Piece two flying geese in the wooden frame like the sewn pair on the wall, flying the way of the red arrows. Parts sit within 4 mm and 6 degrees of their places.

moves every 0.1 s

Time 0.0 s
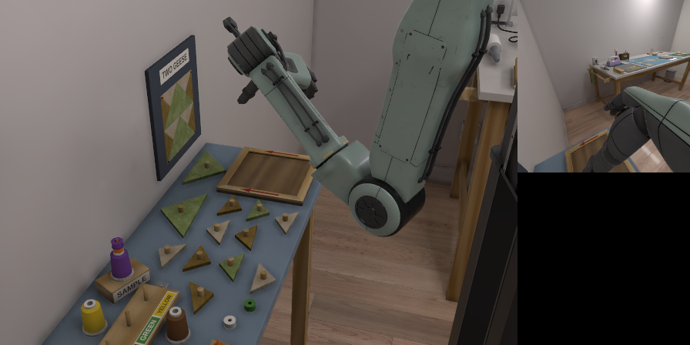C531 R510628540473577558589496546115t519487648i527625649m505626650r484626645e555634442

hold
Rm500498500
Ri497500500m500477498r500488501
Ri495500500m501448482r500451492
Ri493500499m502437455r502430465
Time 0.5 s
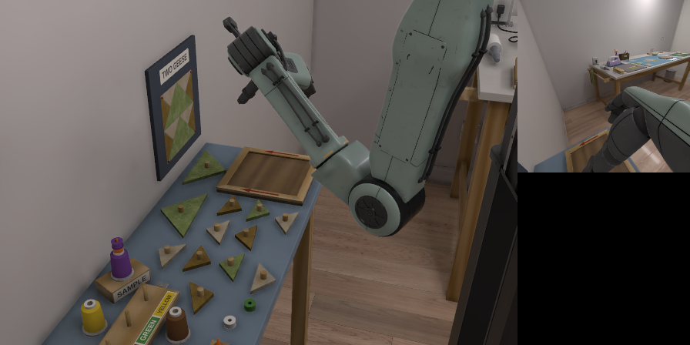C531 R510628540473577558589496546098t519487648i523624649m506583639r483589642e555634442

Rm502456450r503442438
Rm502482466r503475446
Rr501496472
Rm500498492r500500492
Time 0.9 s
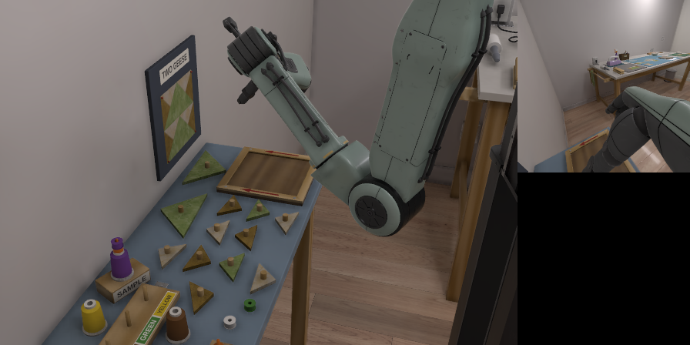C531 R510628540473577558589496546081t520487647i520621650m508553595r487549581e555634442

Rm500499494r500500498
Rm500500496 B495500500
B484500500
B470500500
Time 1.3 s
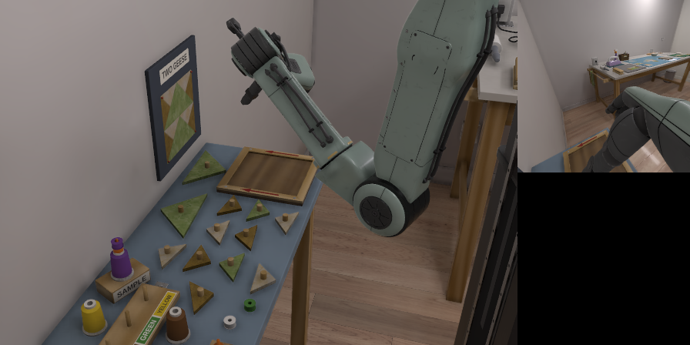C531 R513629539474577558589495546081t520487647i520621650m508552589r486549580e557634442

B461500500
B458500500
B463500499
B474500499
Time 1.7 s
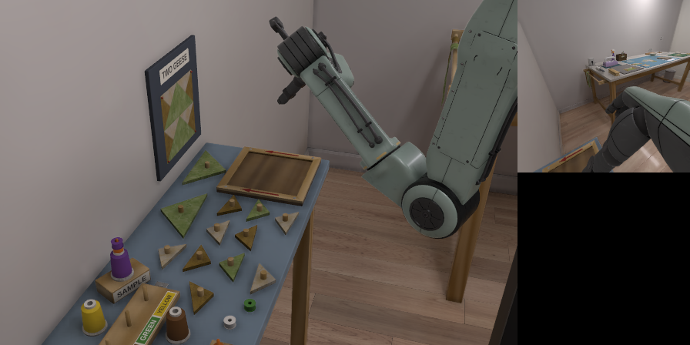C531 R532628538473577558589496546081t520487647i520621650m508553589r486549580e575634441

hold
hold
hold
hold
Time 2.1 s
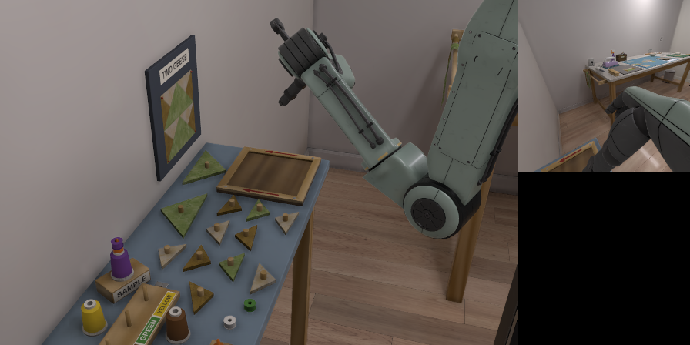C531 R532628538474577558589496546081t520487647i520621650m508553589r486549580e577634440

hold
hold
hold
hold
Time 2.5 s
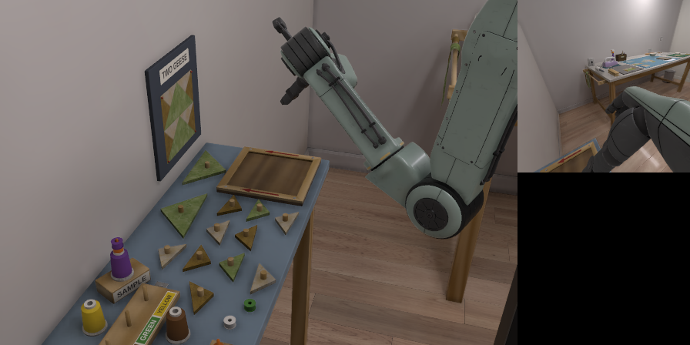C531 R533628538473577558589496546081t520487647i520621650m508553589r486549580e577634440

R496500501t500502500i500499500
R494500503499500500500t500505501i500496500
R486501507498499500500t500508501i500494500
R477503512497498499500t500509501i500494499
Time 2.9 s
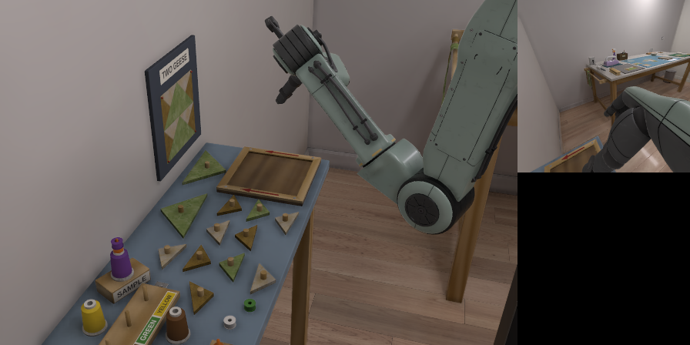C531 R528629540473578556588497547068t520494649i520611652m508553589r486549580e574634443

R467507516495498499500t500510500
R461512519494497499500t500510500
R459518520494497499500t500510500i500497499
R458523520494497499500t500511500i500493500
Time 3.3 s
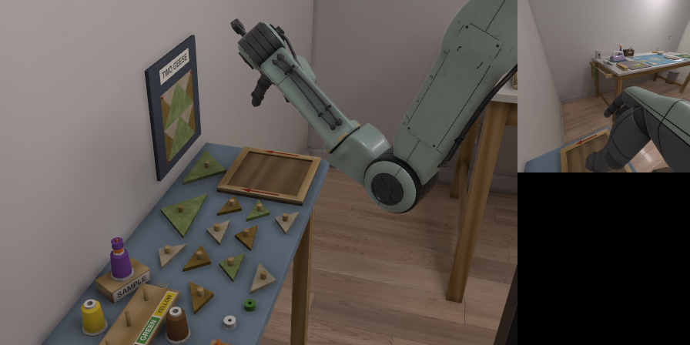C531 R511636548473584548586499550054t520507649i520607650m508553589r486549580e562630452

R458529520494496499500t500511500i500491500
R460532519494496499500t500510500i500490500
R466531516495497499500t500510500i500490500
R473528512496498500500t500509500i500489500
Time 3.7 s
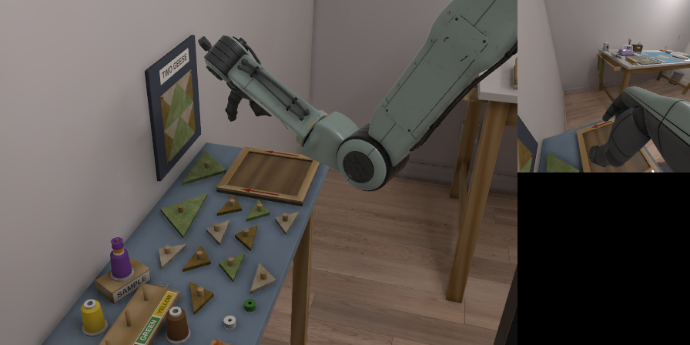C531 R494649556473588540584501554034t520520649i520594650m508553589r486549580e551625461

R483519508t500509500i500489500
R491510504499499501500t500509500i500489500
R497504501t500509500i501489500
Rt500509500i500494500
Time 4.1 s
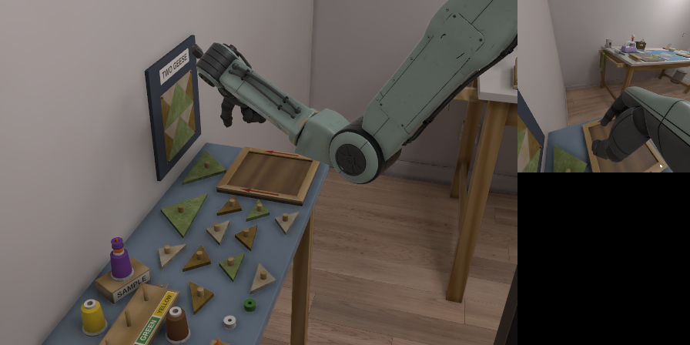C531 R491654558472588538584503555016t520531649i521580651m508553589r486549580e548623463

Rt500503500i500495500
hold
R499500500t500505498i501491498m500500499r500500499
R497500500500498500500t500503500i500499500m500500501r500499500
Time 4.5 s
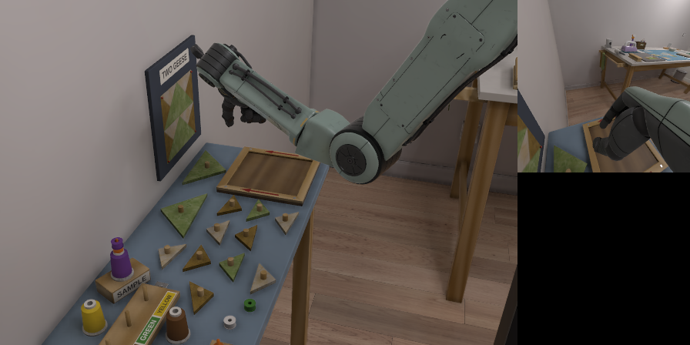C531 R490654558472588538583503555008t520536648i521573650m508553589r486549579e548623463

R494501501501495500500m500500501r500499500
R488505504501489500500r500500501
R481512506501484501500i500501500r500501500
R475524508502479502500
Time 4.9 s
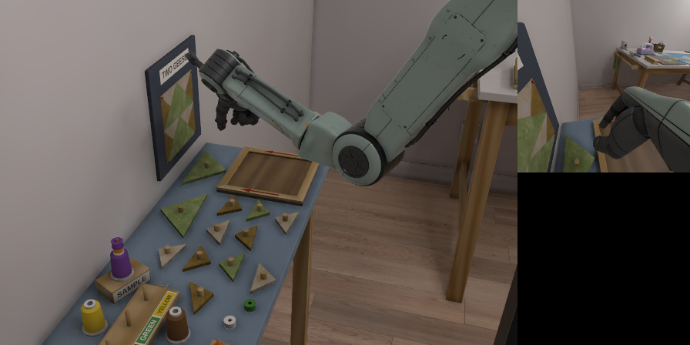C531 R485656559466588534574502567009t520536649i521576650m508553590r486548580e549623463

R471534508502476502500
R473542508502478503500
R478544507501482503500
R485534504501487502500
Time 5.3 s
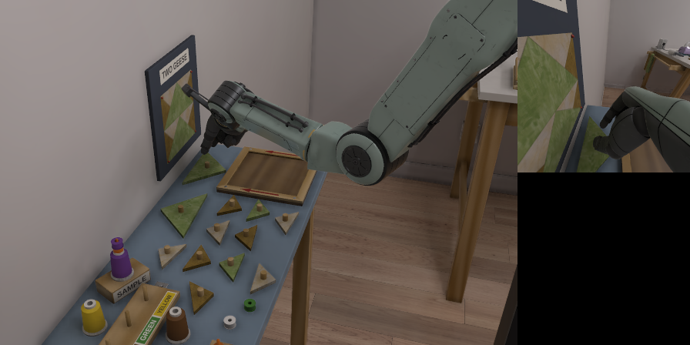C531 R472676562454586522547503588009t520536649i521576650m508553590r486549580e551624464

R492519502501493501500
R497509501500497501500
hold
hold
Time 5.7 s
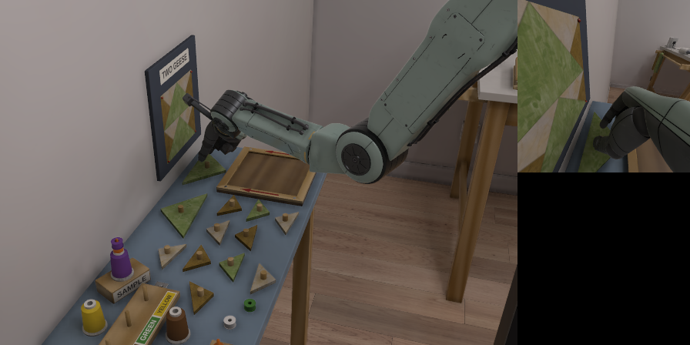C531 R470679563452586520542503590009t520536649i521576650m508553590r486549580e551623465

hold
R500506500
R500511500
R500513499
R500512499
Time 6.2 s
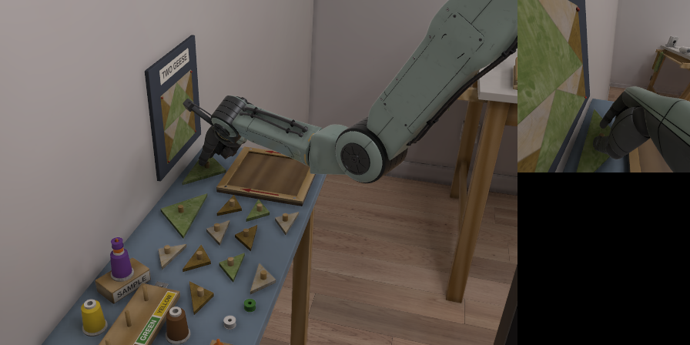C531 R470683563452586520543503590009t520536649i521576650m508553590r486549580e551623465

R500510500
R500507500
R500504500
R500503500500500500500
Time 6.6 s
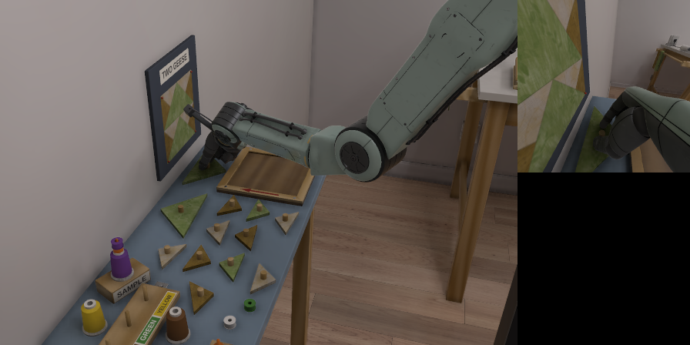C531 R470686563452585520542503590009t520536649i521576650m508553590r486549580e551623465

hold
Rt499499500i499501500
Rt499502500i500499500
R501501499t499506500i500495500
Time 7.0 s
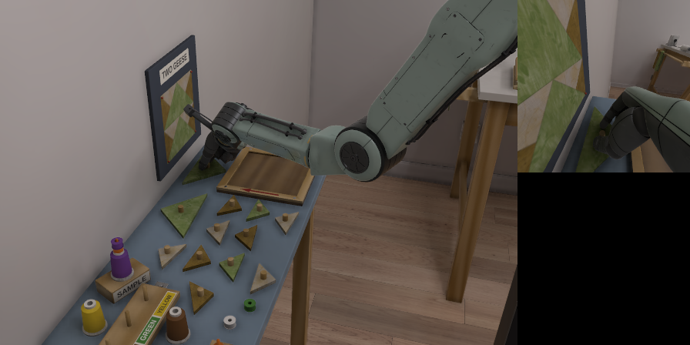C531 R470686563452585520542503591009t520536649i521575650m508553590r486549580e551623465

R501499499
Rt500506500i501495500
Rt500502499m500500499
Rt500504499i500496499m500500497r500500498
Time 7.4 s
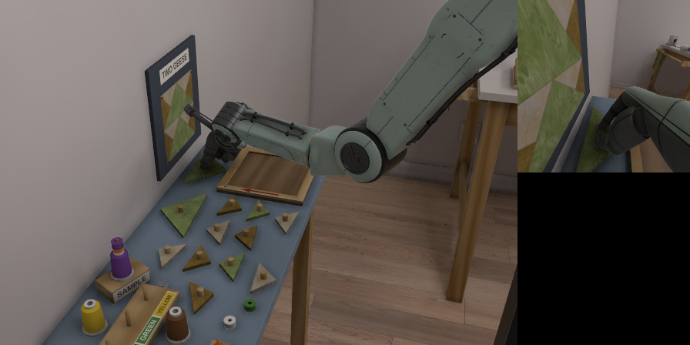C531 R470685563452585520542503590001t520542649i522571651m508553590r486549580e551623465

Rt500504499i500495499m500499496r500500496
Rm500500496
Rm500500496r500500497
Rt501504499i501497499r500501498
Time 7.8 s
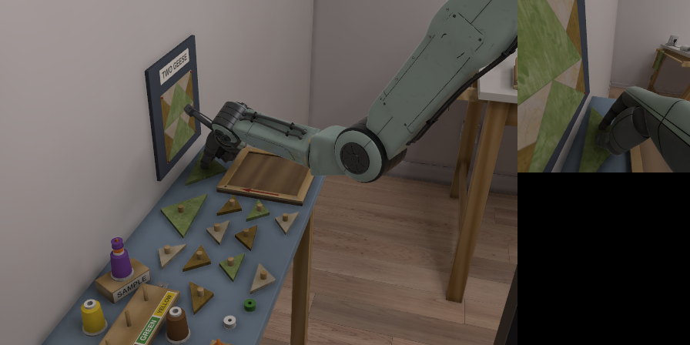C531 R470685563452585520542503590000t519542649i521569651m508553584r486549575e551623465

R500499500
R500497500
R500495500
R500494500
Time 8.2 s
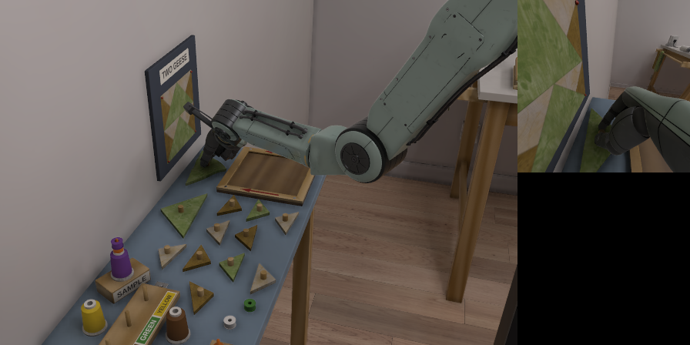C531 R470684563452585520543503590000t519543649i522570650m508553583r486550574e551623465

R500493499
hold
R500499500
hold
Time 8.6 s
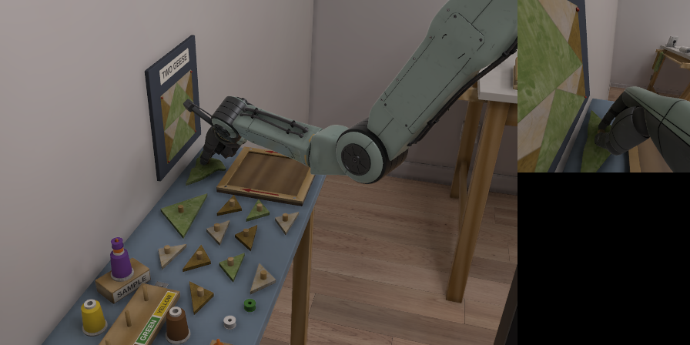C531 R470682563452585520542503590000t519543649i522570650m508553583r486550574e551623464

hold
R500492500
R500483500
R500473500
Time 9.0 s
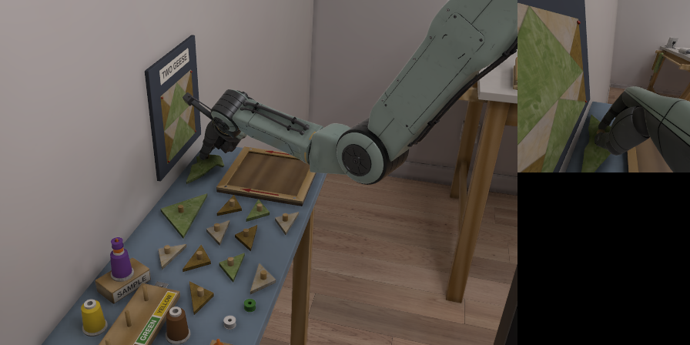C531 R470677563452585520543503590000t519543649i522570650m508553583r486550574e552624464

R500467499
R500468499
R501474500
R504482500
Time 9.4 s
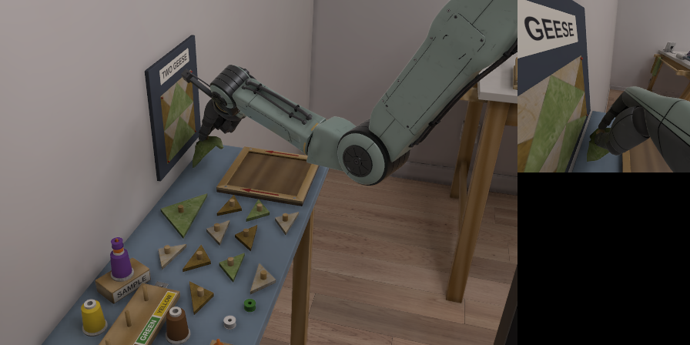C531 R471664563452585520543502590000t519543649i522570650m508553583r486550574e552624464

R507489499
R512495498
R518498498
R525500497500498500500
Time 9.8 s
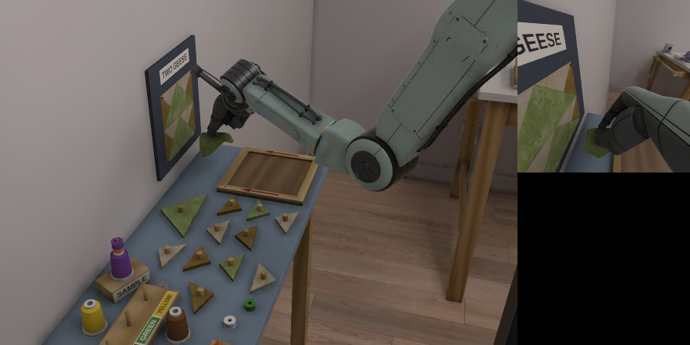C531 R477662562452585520542503591000t519543649i522570650m508553583r486550574e555626462

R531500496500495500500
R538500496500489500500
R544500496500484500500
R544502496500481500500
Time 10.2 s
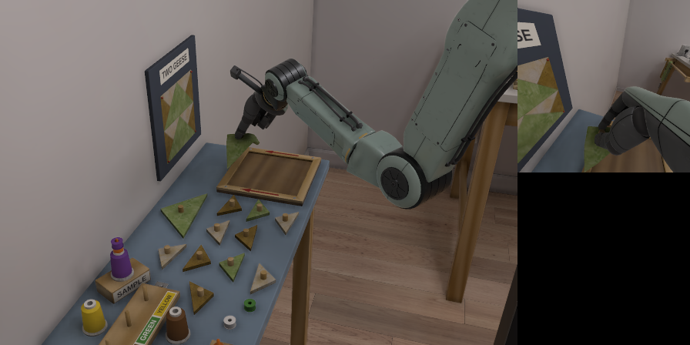C531 R495662559449586510524503597000t519543649i522569650m508552583r486550574e568631456

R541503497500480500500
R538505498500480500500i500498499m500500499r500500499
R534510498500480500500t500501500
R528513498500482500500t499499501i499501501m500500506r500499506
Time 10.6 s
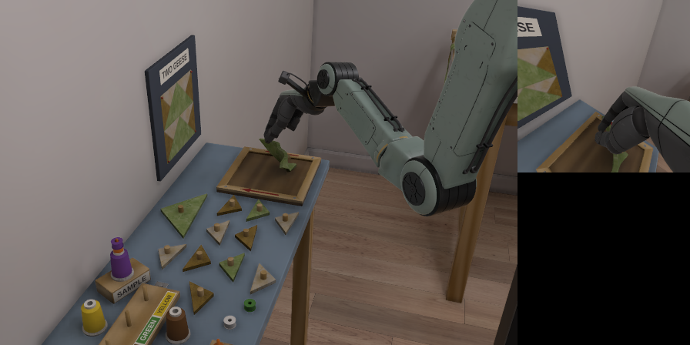C531 R509665558448585496497503600000t520546648i522566649m508553583r486550574e578633452

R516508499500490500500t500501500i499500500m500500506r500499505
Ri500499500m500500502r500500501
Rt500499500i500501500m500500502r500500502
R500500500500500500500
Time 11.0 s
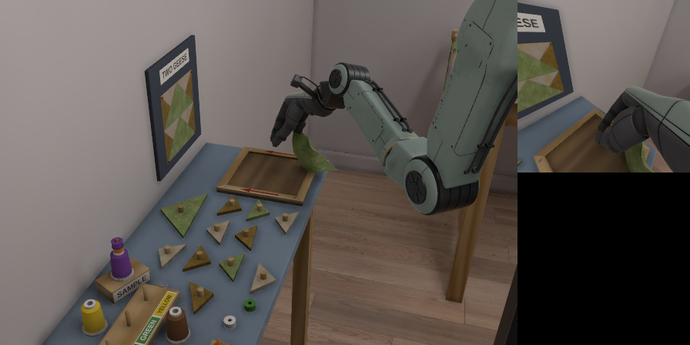C531 R513667557449585492488503599000t520546648i522567650m508552588r486549579e579633453

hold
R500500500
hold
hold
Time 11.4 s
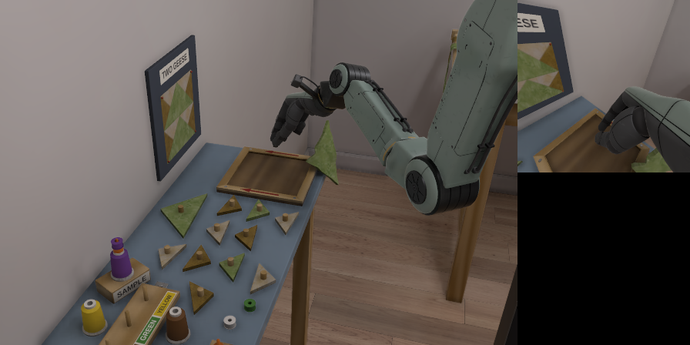C531 R514667557448585492488503599000t520545648i522568650m508552590r486549580e579633453

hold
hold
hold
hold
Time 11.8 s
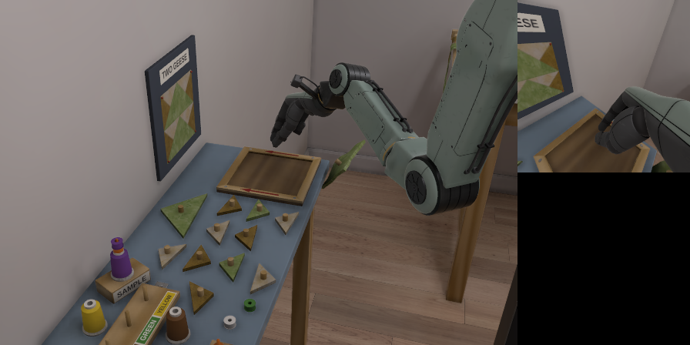C531 R514667557448585492488503599000t520545648i522568650m508552590r486549580e579633453

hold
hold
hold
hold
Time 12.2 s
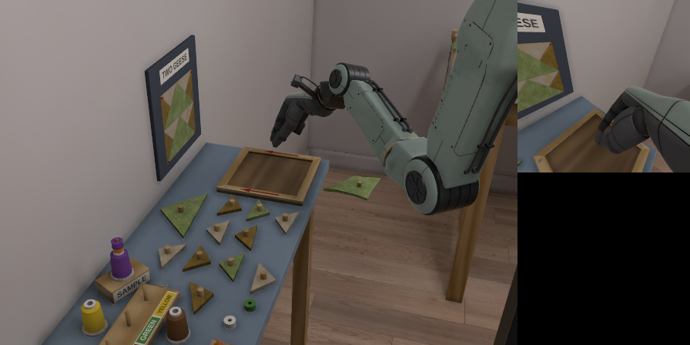C531 R514667557448585492488503599000t520545648i522568650m508552590r486549580e579633453

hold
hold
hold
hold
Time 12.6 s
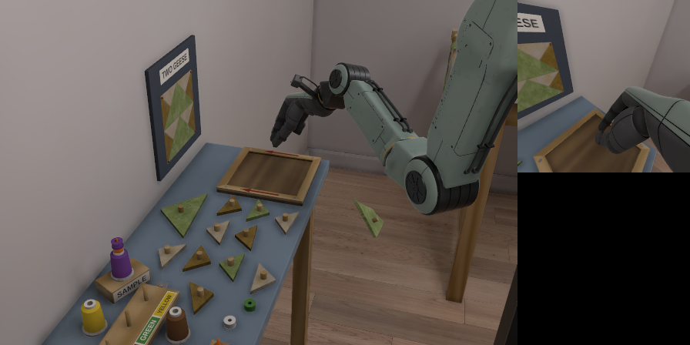C531 R514667557448585492488503599000t520545648i522568650m508552590r486549580e579633453

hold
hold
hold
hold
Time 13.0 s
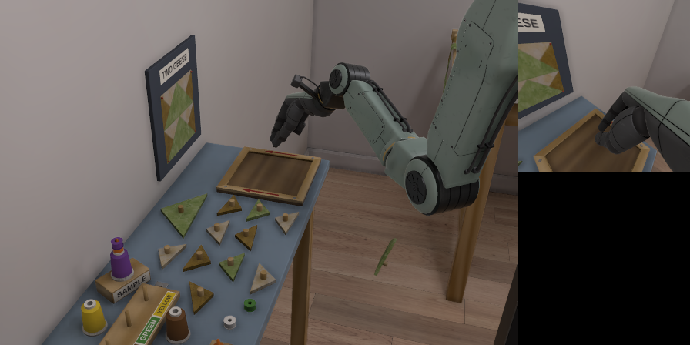C531 R514667557448585492488503599000t520545648i522568650m508552590r486549580e579633453

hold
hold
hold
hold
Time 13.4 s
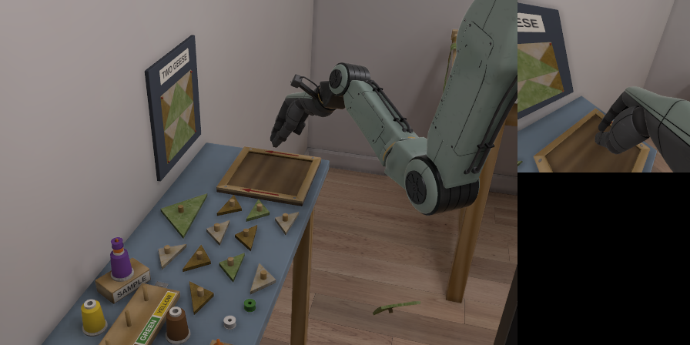C531 R514667557448585492488503599000t520545648i522568650m508552590r486549580e579633453

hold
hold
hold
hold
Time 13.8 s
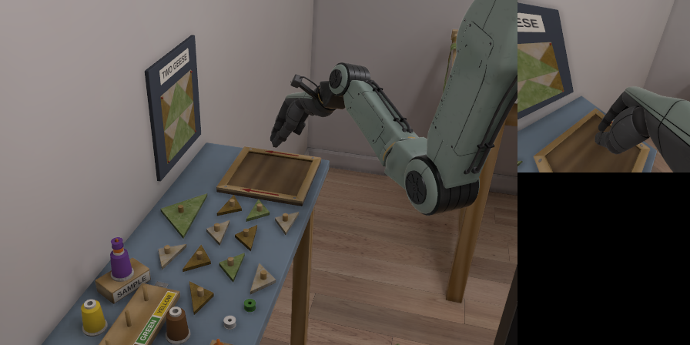C531 R514667557448585492488503599000t520545648i522568650m508552590r486549580e579633453

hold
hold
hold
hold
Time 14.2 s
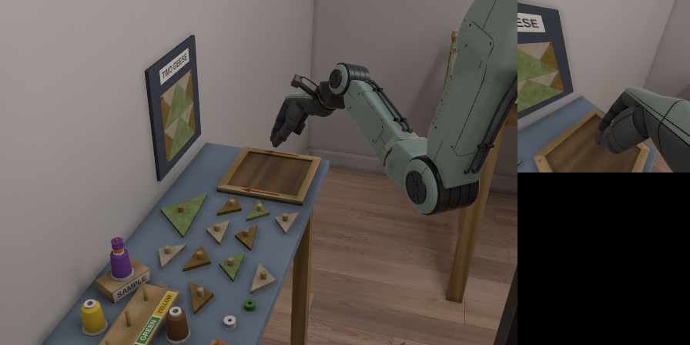C531 R514667557448585492488503599000t520545648i522568650m508552590r486549580e579633453

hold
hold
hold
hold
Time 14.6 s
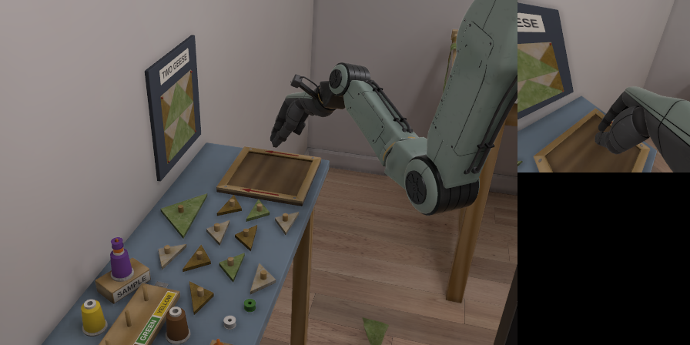C531 R514667557448585492488503599000t520545648i522568650m508552590r486549580e579633453

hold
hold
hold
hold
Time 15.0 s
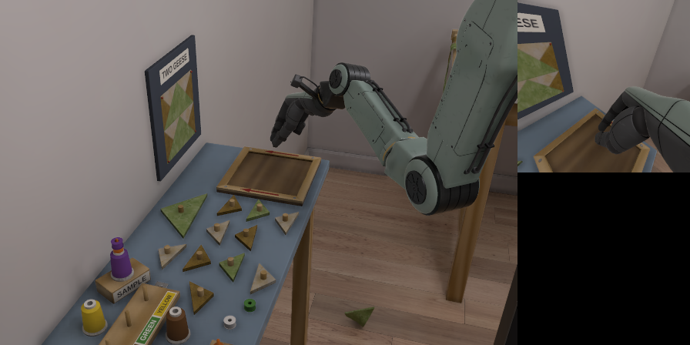C531 R514667557448585492488503599000t520545648i522568650m508552590r486549580e579633453

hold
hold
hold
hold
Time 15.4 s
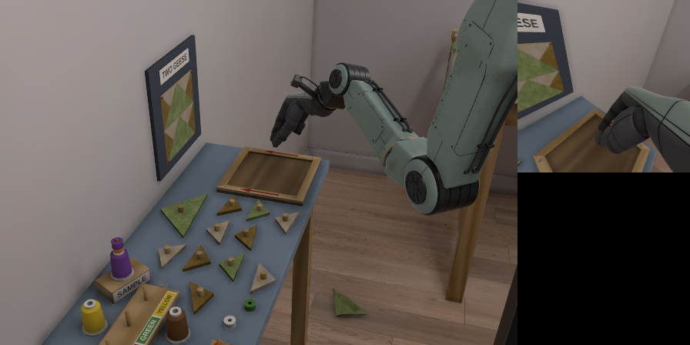C531 R514667557448585492488503599000t520545648i522568650m508552590r486549580e579633453

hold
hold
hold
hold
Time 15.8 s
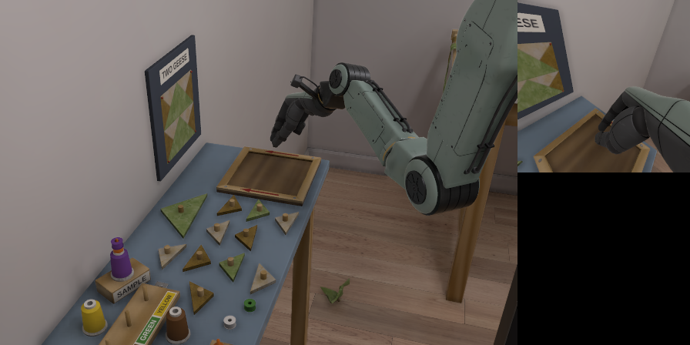C531 R514667557448585492488503599000t520545648i522568650m508552590r486549580e579633453

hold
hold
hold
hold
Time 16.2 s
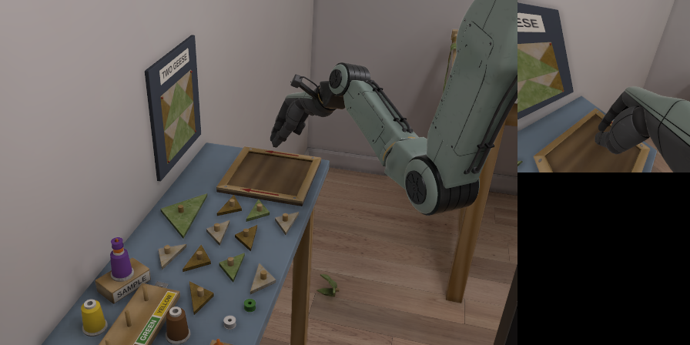C531 R514667557448585492488503599000t520545648i522568650m508552590r486549580e579633453

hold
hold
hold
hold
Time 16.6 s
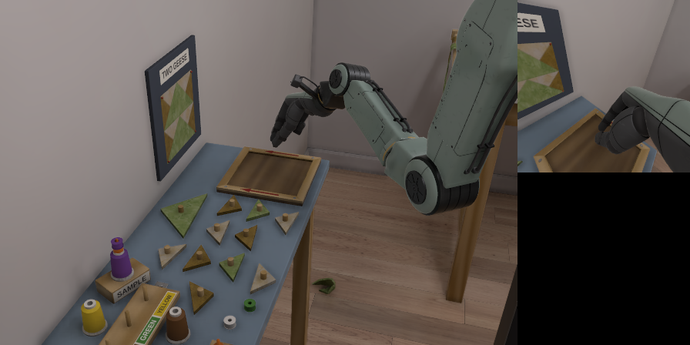C531 R514667557448585492488503599000t520545648i522568650m508552590r486549580e579633453

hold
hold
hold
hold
